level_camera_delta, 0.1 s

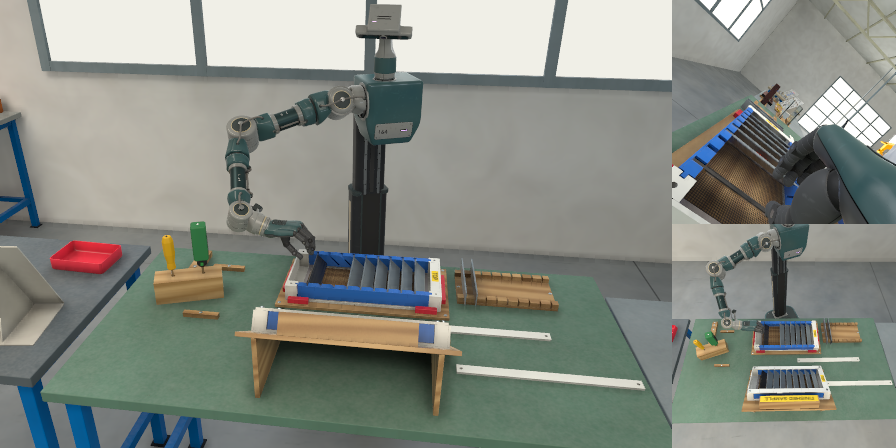R -83 816 1511, 53 84 -10, 84 -54 -5, 22, tips 13 22 124, 21 60 125, 4 60 126, -13 68 122, -28 70 109. Base. Camera 926, 0 43 90, 100 0 0

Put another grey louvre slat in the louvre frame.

R508500499500500502499t500500500i499500500m500500500r500500500l500500500 B500500500
